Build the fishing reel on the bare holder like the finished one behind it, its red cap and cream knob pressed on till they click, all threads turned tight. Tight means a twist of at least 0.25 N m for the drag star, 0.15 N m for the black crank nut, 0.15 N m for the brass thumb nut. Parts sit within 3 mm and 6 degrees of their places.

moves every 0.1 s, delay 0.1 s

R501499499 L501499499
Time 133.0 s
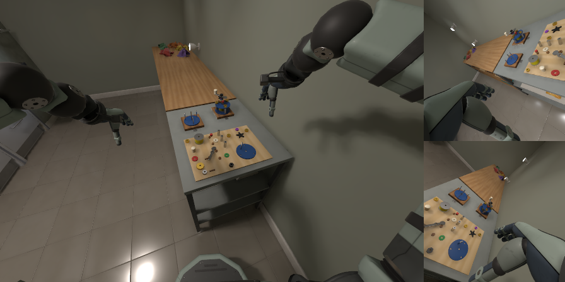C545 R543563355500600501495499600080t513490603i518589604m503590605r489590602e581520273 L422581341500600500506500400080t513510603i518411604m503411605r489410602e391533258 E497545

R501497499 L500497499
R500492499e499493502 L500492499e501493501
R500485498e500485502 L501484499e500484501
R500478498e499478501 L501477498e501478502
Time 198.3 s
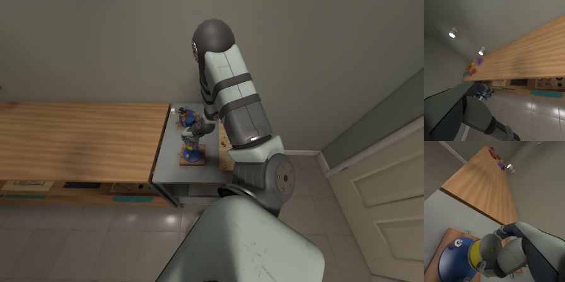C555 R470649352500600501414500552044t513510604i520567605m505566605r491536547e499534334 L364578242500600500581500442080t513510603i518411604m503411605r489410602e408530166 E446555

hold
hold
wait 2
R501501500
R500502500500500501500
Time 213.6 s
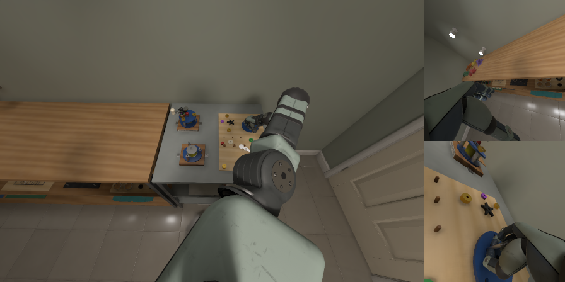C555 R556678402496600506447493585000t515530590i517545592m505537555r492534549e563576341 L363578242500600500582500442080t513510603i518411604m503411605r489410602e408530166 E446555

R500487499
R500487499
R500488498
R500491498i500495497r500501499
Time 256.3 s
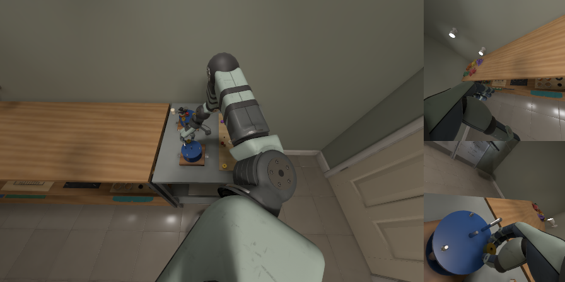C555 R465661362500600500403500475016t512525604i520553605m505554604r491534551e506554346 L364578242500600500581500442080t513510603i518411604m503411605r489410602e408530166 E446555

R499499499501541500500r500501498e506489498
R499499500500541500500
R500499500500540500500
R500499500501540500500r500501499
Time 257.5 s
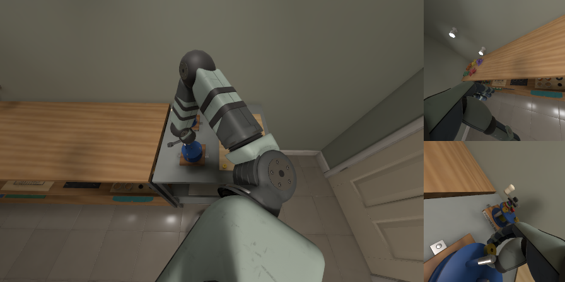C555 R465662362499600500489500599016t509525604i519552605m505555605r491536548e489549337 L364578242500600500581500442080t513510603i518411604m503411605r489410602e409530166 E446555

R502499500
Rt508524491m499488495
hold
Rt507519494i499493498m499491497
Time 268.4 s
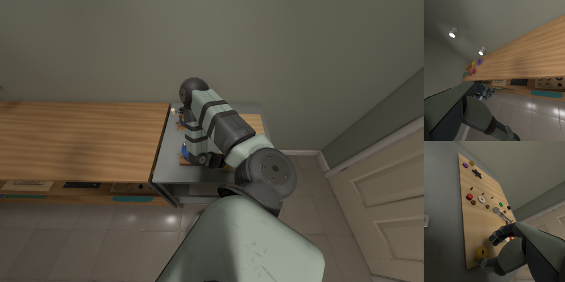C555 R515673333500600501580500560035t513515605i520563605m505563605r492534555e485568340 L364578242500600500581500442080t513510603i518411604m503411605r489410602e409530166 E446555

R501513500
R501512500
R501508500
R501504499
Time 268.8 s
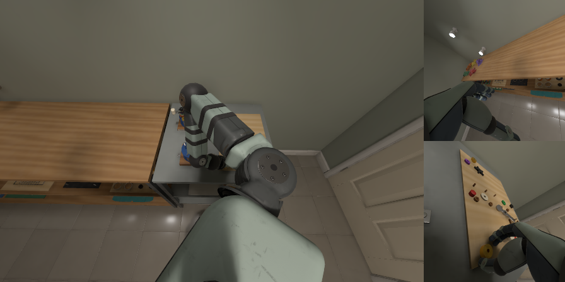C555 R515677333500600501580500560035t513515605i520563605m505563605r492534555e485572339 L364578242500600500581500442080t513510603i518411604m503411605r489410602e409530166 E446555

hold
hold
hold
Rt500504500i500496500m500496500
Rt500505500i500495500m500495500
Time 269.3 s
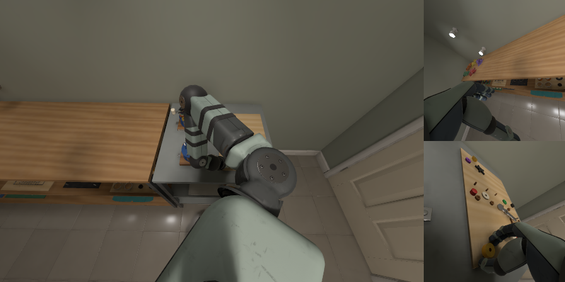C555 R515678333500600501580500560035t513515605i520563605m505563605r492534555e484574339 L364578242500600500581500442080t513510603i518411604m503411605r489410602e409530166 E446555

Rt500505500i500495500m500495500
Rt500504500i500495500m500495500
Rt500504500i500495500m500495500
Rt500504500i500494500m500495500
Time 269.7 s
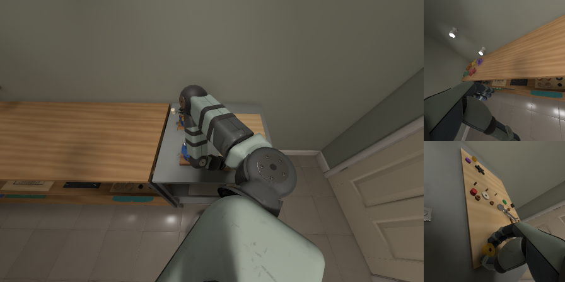C555 R515678333500600501580500560023t513521605i520557606m505557605r492534555e484574339 L364578242500600500581500442080t513510603i518411604m503411605r489410602e409530166 E446555

Rt500505500i500494500m500494500
Rt500501500i500498500m500499500
Rt500506499i499498499m500498499r500500499
Rt501511497i499496498m500497498r500500497
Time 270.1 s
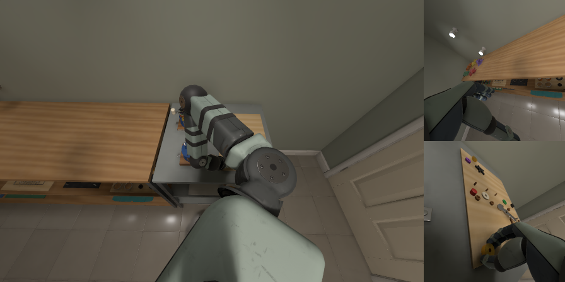C555 R515678333500600501580500560019t513521605i520554606m505553606r492534555e484573339 L364578242500600500581500442080t513510603i518411604m503411605r489410602e409530166 E446555

Rt501510497
Rt501511497i499494498m500495498
Rr500500498
Rt501510498r500500498
Rr500500498
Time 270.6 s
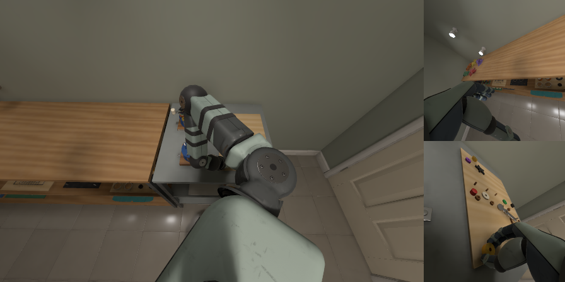C555 R515678333500600501580500560018t513523604i520554605m506553605r492534552e484574339 L364578242500600500581500442080t513510603i518411604m503411605r489410602e409530166 E446555

R500498500
R500494500r500500498
R498486500500502500500
R493476501500504500500
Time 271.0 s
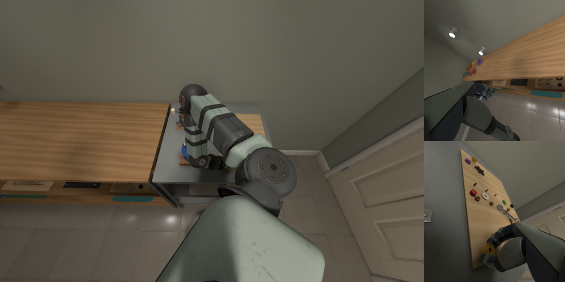C555 R515677333500600501580500560018t513523605i520554605m506553605r492534550e484573339 L364578242500600500581500442080t513510603i518411604m503411605r489410602e409530166 E446555

R483469503500507500500r500501498
R471468505500511500500
R461470506500515500500e505465495
R456473507500517500500
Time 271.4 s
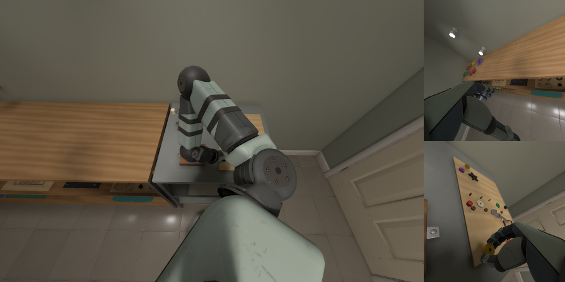C555 R505665335500600501587500549018t513523605i520554605m506553605r492535547e486559339 L364578242500600500581500442080t513510603i518411604m503411605r489410602e408530166 E446555

R454476508500517500500r500501499
R453479509500518500500
R452483508500518500500
R451489508500519500500
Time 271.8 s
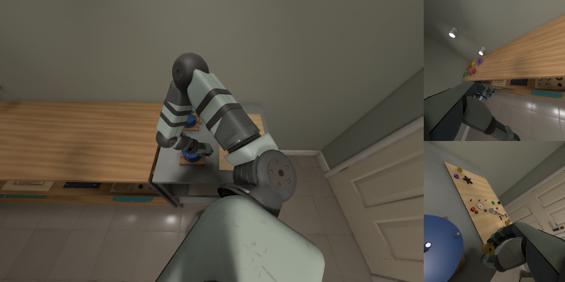C555 R486655338500600501597500525018t513523605i520554605m506553605r492536547e485550335 L364578242500600500581500442080t513510603i518411604m503411605r489410602e409530166 E446555

R455496508500518500500
R461502507500515500500
R472507505500511500500
R485509502500506501500
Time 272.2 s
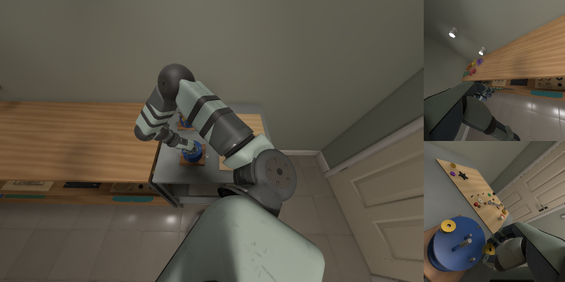C555 R468654342500600501600500502018t513523605i520554605m506553605r492536546e477553329 L364578242500600500581500442080t513510603i518411604m503411605r489410602e409530166 E446555

R496507501
hold
hold
hold
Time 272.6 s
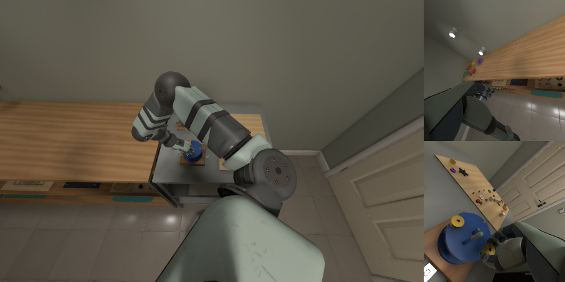C555 R465656342500600500600500499018t513523605i520554605m506553605r492536546e474557328 L364578242500600500581500442080t513510603i518411604m503411605r489410602e409530166 E446555

hold
hold
hold
hold
R502500500
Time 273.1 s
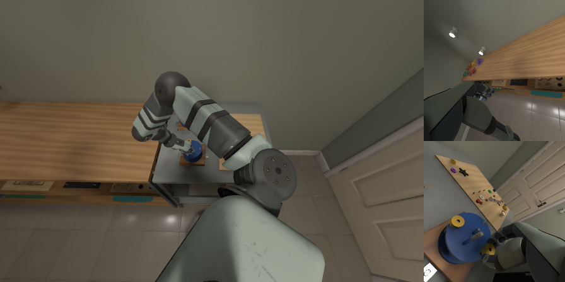C555 R465656342500600501600500499018t513523605i520554605m506553605r492536546e474557328 L364578242500600500581500442080t513510603i518411604m503411605r489410602e409530166 E446555

hold
hold
R501499500
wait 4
R502501499501500501500
R502502498
R502502499501501501500
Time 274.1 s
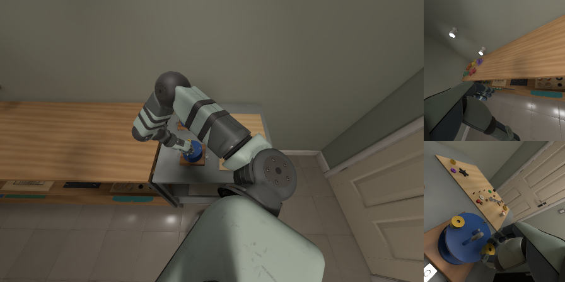C555 R465657342499600501600501499018t513523605i520554605m506553605r492536546e474557328 L364578242500600500581500442080t513510603i518411604m503411605r489410602e409530166 E446555

R502502500
R502502500
hold
hold
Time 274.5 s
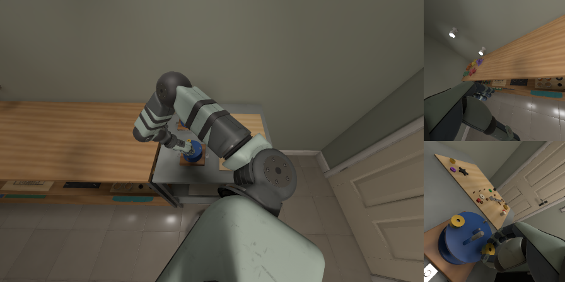C555 R465658342498600502600502498018t513523605i520554605m506553605r492536546e474558329 L364578242500600500581500442080t513510603i518411604m503411605r489410602e409530166 E446555

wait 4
R501499499500499501500
hold
R501500499
R502502500500500501500
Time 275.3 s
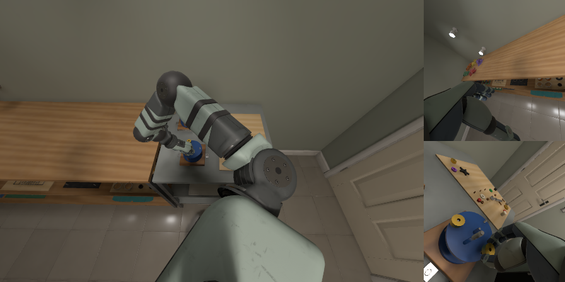C555 R465658342498600502600502499018t513523605i520554605m506553605r492536546e475557329 L364578242500600500581500442080t513510603i518411604m503411605r489410602e409530166 E446555

R502504500
R502505500
R501505499
R501504499
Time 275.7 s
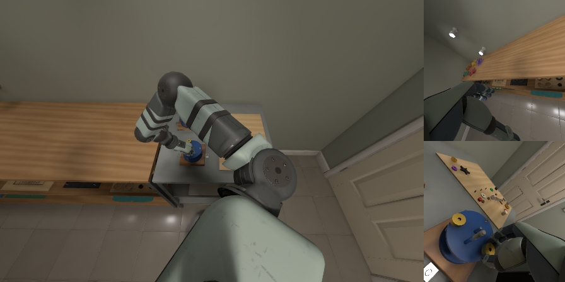C555 R465659342497600502600503499018t513523605i520554605m506553605r492536546e475558329 L364578242500600500581500442080t513510603i518411604m503411605r489410602e409530166 E446555

R501502500
R501501500
hold
hold
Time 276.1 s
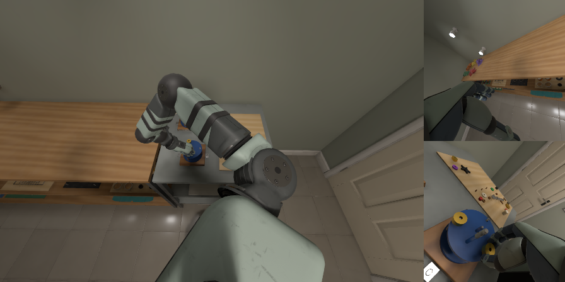C555 R465660342497600502600503499018t513523605i520554605m506553605r492536546e475559329 L364578242500600500581500442080t513510603i518411604m503411605r489410602e409530166 E446555

R502500500t501508498i500496499m499497499
R504500500499500499500t500503500i500499500m500499500
R505500500t500499500i500501500m500501500
R506500500
R507500501500500499500i500502500m500502500
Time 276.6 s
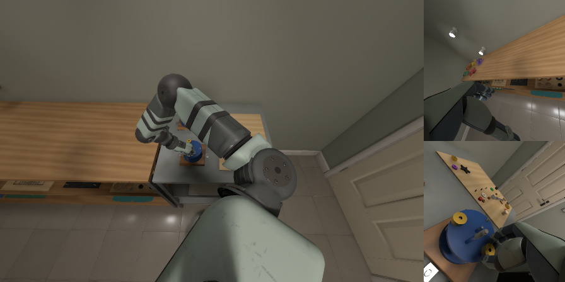C555 R466660342498600501600502499020t513521605i520554605m505553605r492536546e475559329 L364578242500600500581500442080t513510603i518411604m503411605r489410602e409530166 E446555

R507500501t500501499i500502500m500502500
R507500500500500499500t501501499i500504500m500503500
R507500501500500499500t501499499i500506500m500507500r500499503
Rt501497499i500509500m500510500r500498505
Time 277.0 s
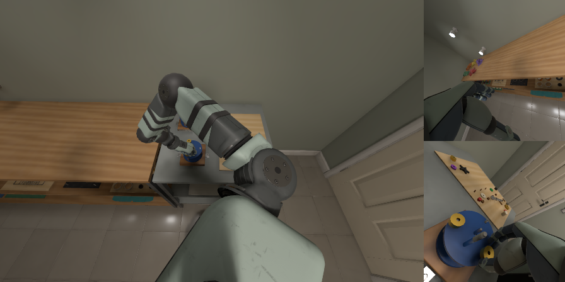C555 R467661342499600501600501499028t512515605i520556605m505555605r492536546e475559330 L364578242500600500581500442080t513510603i518411604m503411605r489410602e409530166 E446555

Rt501495499i500510500m500511500r500498506
R503500500r500499505
Rt501498500m500504500r500500504
R502500501
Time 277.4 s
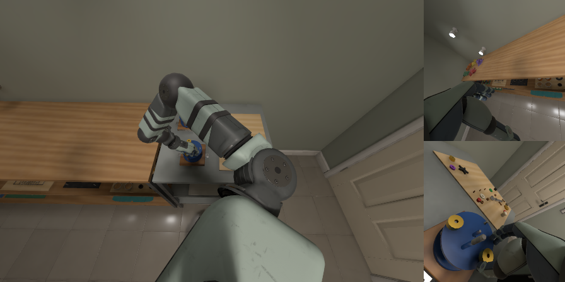C555 R468661342499600501600501499046t513509604i520567605m505567605r492533553e475559330 L364578242500600500581500442080t513510603i518411604m503411605r489410602e409530166 E446555

R506500506
R511499510t500501500
R516499508t500503500
R518500503
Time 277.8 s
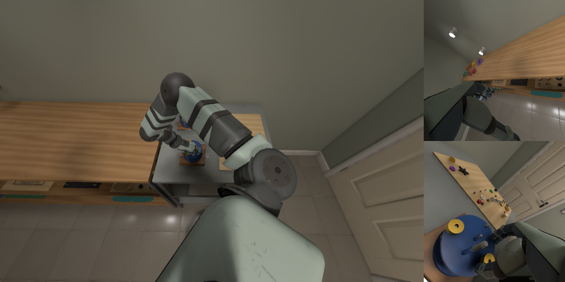C555 R470661345499600501600501499049t513506604i520568605m505568605r492534555e477559331 L364578242500600500581500442080t513510603i518411604m503411605r489410602e409530166 E446555

R518500494t499506500
R514499486t498507500
R504499482t496507500
R494499481t493504500
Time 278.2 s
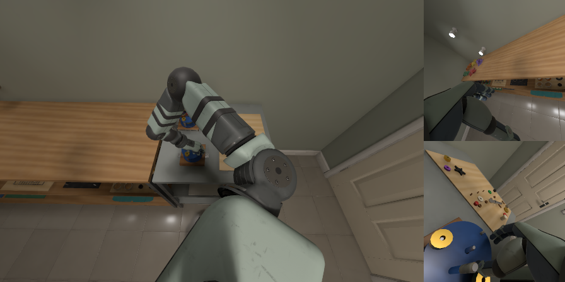C555 R476661343499600501600501498046t518509604i520568605m505568605r492534555e481557334 L364578242500600500581500442080t513510603i518411604m503411605r489410602e409530166 E446555

R485500487t493500500
R481501496t494496500
R483501506t497493501
R488500513t500490501
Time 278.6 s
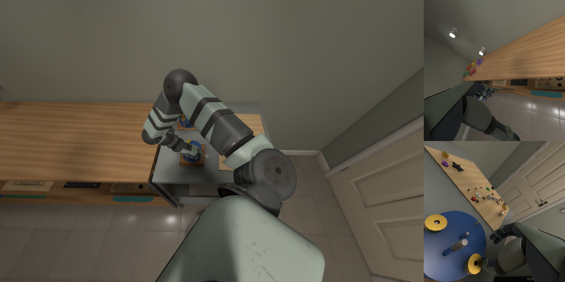C555 R472661339500600501600500499037t509518604i520568605m505568605r492534555e477558332 L364578242500600500582500442080t513510603i518411604m503411605r489410602e408530167 E446555

R497500517t504491501
R507500517t507494501
R515500511t509498501
R519499504t508503500
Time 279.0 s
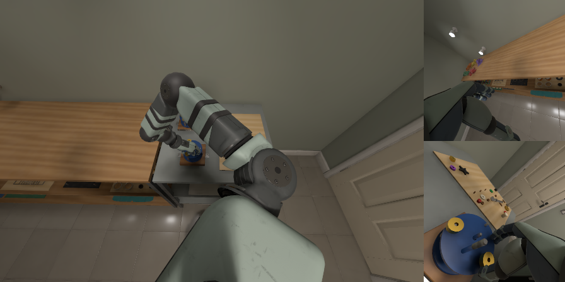C555 R470661344499600501600501499050t506506604i520568605m505568605r492534555e477559332 L364578242500600500581500442080t513510603i518411604m503411605r489410602e409530167 E446555

R518499495t505507500
R514499487t502509500
R505500482t498509500
R495500481t494507500
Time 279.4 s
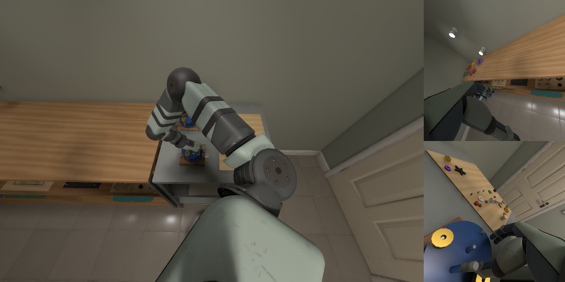C555 R476661343499600501600501498050t520505604i520568605m505568605r492534555e480557334 L364578242500600500581500442080t513510603i518411604m503411605r489410602e409530166 E446555

R486500487t491503500
R481501495t490497500
R481501504t492492500
R485501512t496486501
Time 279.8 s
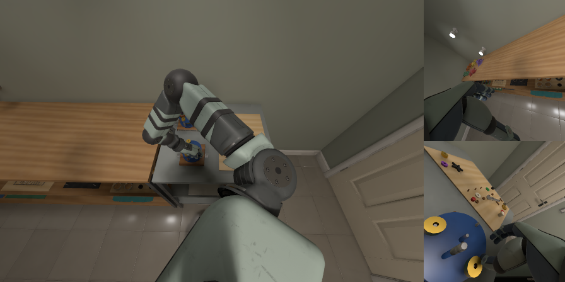C555 R473661339500600501600500498033t513523603i520568605m505568605r492534555e477558332 L363578242500600500581501442080t513510603i518411604m503411605r489410602e408530167 E446555

R494501517t501483501
R504500518t507485501
R515500513t510493501
R520500505t510499501
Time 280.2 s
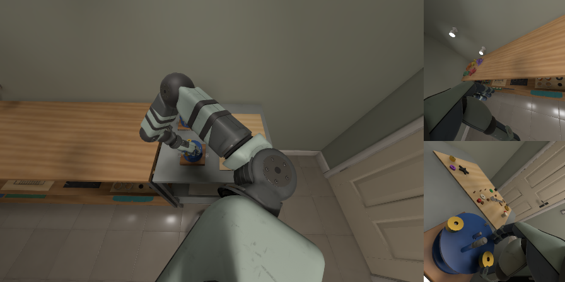C555 R470661345499600501600501499051t505504603i520568605m505568605r492534555e477559332 L364579242500600500582500442080t513510603i518411604m503411605r489410602e409530167 E446555

R519499494t506502501
R513499486t502506500
R503499482t498507500
R494500481t493507500
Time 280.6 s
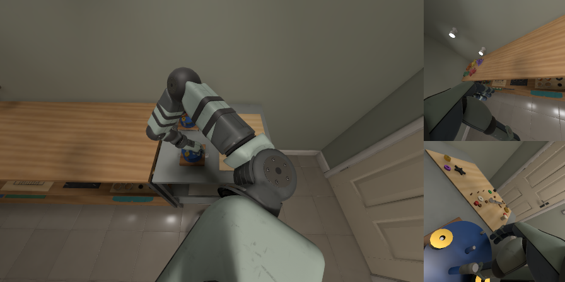C555 R476661343499600501600501498053t521502604i520568605m505568605r492534555e480557334 L364578242500600500581500442080t513510603i518411604m503411605r489410602e409530166 E446555

R485500486t492504500
R480501494t489497500
R480501503t488490501
R483501510t489483502
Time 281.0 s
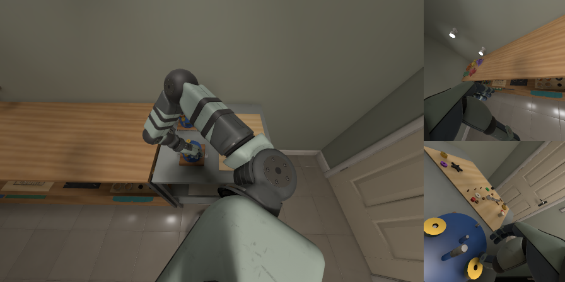C555 R473661340500600501600500498031t518524602i520568605m505568605r492534555e477558332 L363578242500600500581501442080t513510603i518411604m503411605r489410602e408530166 E446555

R491502515t493476502
R498502516t499470502
R505502513t505465503
R509502507t510464502
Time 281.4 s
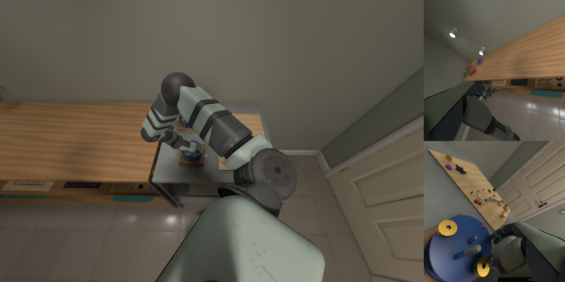C555 R471661344500600501600500499028t501528601i520568605m505568605r492534555e476559333 L363578243500600501582501442080t513510603i518411604m503411605r489410602e408530168 E446555

R509503497t513464500
R505504488t512470497
R497502482t507476496
R490501480t500483496
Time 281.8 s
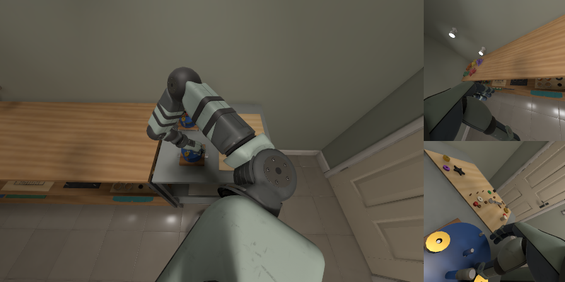C555 R477661344500600501600500498052t518503605i520568605m505568605r492534555e480557334 L363578242500600500581500442080t513510603i518411604m503411605r489410602e408530166 E446555

R483501484t492488497
R478500491t489490498
R481500500t482498500
R487499509t489512502
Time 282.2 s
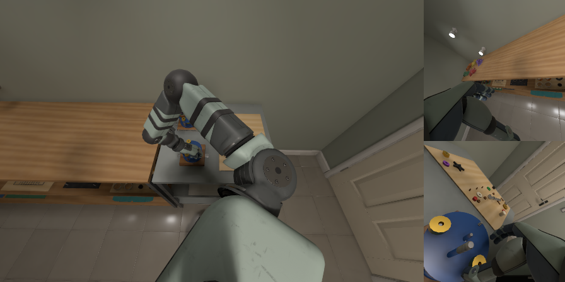C555 R472662339499600501600501498066t523490602i520568605m505568605r492534555e477558331 L364578242500600500581500442080t513510603i518411604m503411605r489410602e408530166 E446555

R494499508t494518503
Rt498516502
hold
Rt500505500
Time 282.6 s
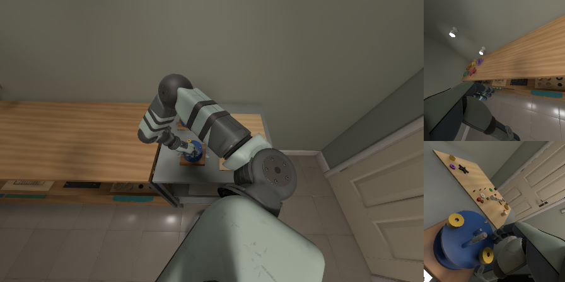C555 R468661342500600501600501499050t513505604i520568605m505568605r492534555e475560330 L364578242500600500581500442080t513510603i518411604m503411605r489410602e409530166 E446555

R502500501
R506499506
R511499510
R517499509
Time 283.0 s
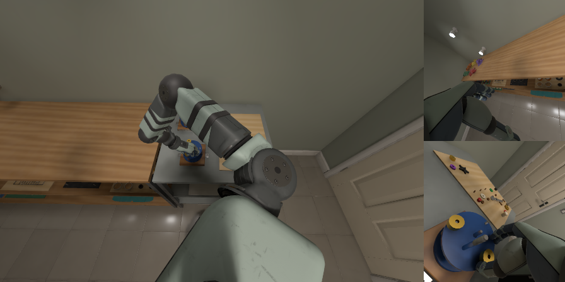C555 R469661343499600501600501499047t512508604i520568605m505568605r492534555e476559330 L364578242500600500581500442080t513510603i518411604m503411605r489410602e409530166 E446555

R520500503t500504500
R518500494
R513499486t498506500
R504499481t496505500
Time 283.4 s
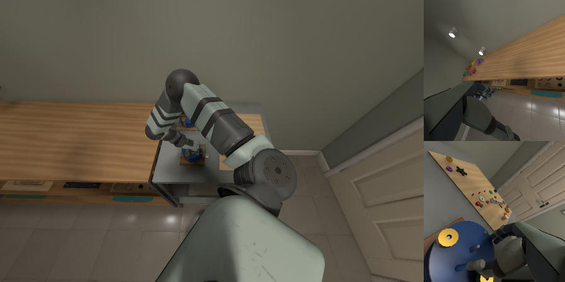C555 R475661345499600501600501499048t516508605i520568605m505568605r492534555e480558333 L364578242500600500581500442080t513510603i518411604m503411605r489410602e409530166 E446555

R494500481t494503500
R485500488t494500500
R481500497t494496500
R483500506t497493500
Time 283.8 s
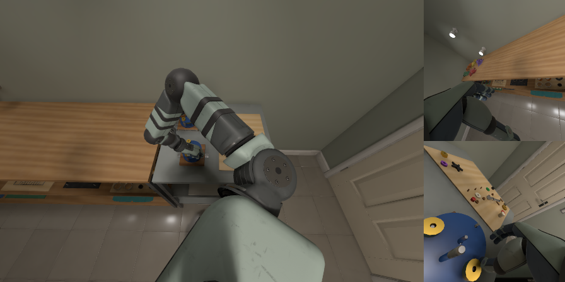C555 R474661339500600501600500498038t512518604i520568605m505568605r492534555e478558333 L364578242500600500582500442080t513510603i518411604m503411605r489410602e408530166 E446555

R488501513t501490500
R498501516t504490501
R507500517t508493501
R515499512t509498501
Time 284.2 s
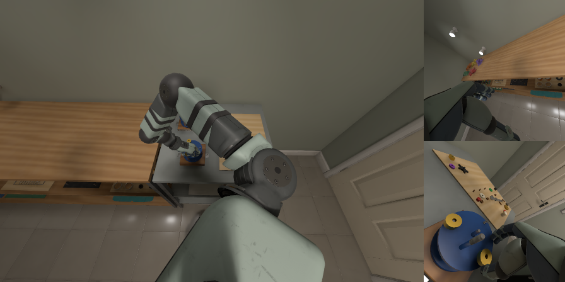C555 R470661343500600501600500499048t505508604i520568605m505568605r492534555e476559331 L364578242500600500581500442080t513510603i518411604m503411605r489410602e409530167 E446555

R519499505t509503500
R518500494t505506500
R513500486t501507500
R502499482t498506500
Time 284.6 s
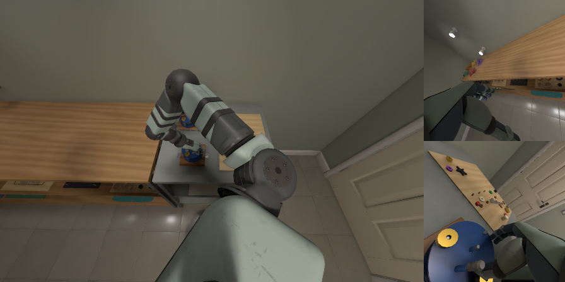C555 R475661345499600501600501499050t517505604i520568605m505568605r492534555e480558333 L364578242500600500581500442080t513510603i518411604m503411605r489410602e409530166 E446555

R493500482t495505500
R485500488t493502500
R481500496t492496500
R480501505t493490501
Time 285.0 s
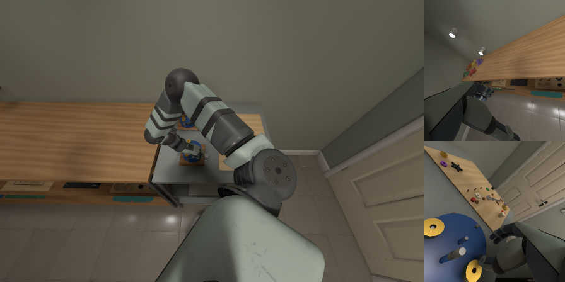C555 R474661339500600501600500498036t517520603i520568605m505568605r492534555e478558333 L364578242500600500581500442080t513510603i518411604m503411605r489410602e408530166 E446555

R482501511t496485502
R488501511t502481502
Rt507485501
Rt506494500
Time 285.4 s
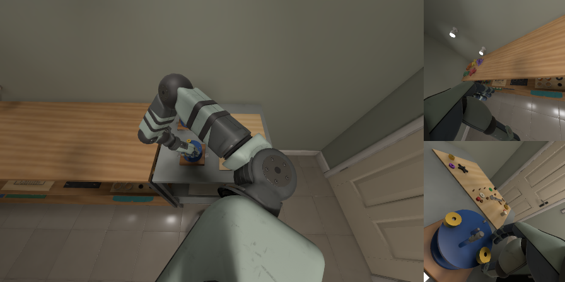C555 R468661342499600501600501499045t507510604i520568605m505568605r492534555e475560330 L363578243500600500582500442080t513510603i518411604m503411605r489410602e409530167 E446555

R503499500t503502500
Rt501505500
hold
Rt500503500
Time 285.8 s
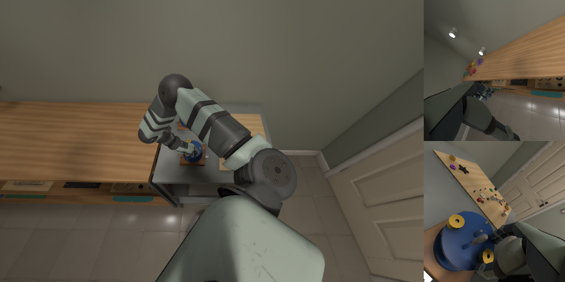C555 R468661342499600501600501499048t512507604i520568605m505568605r492534555e475559330 L364578242500600500581500442080t513510603i518411604m503411605r489410602e409530166 E446555

R501500499
Rt500502500
Rt500502500
hold
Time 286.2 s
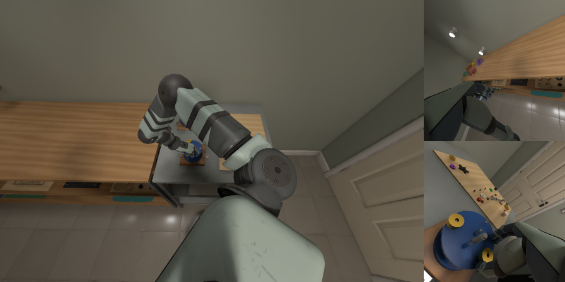C555 R468661342499600501600501499047t513509604i520568605m505568605r492534555e475559330 L364578242500600500581500442080t513510603i518411604m503411605r489410602e409530166 E446555

Rt500503500
R504499503
R509499509
R515500510
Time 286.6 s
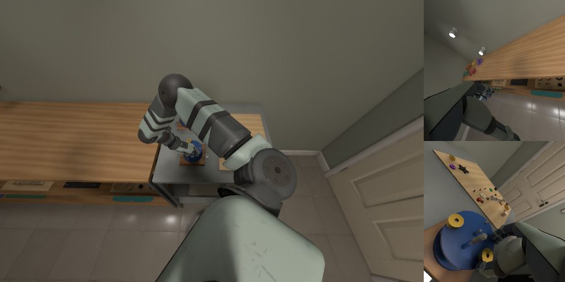C555 R469661342499600501600501499047t512509605i520568605m505568605r492534555e475559330 L364578242500600500581500442080t513510603i518411604m503411605r489410602e409530166 E446555

R519500507t501505500
R520500499
R517499490t498509500
R509499483
